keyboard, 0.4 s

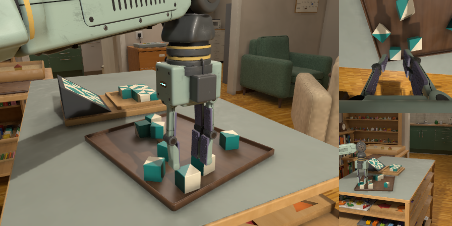R 26 204 386, 0 100 0, 87 0 49, 40. Base. Camera 272, -1 33 94, 100 2 0

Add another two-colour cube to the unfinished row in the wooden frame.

> f18
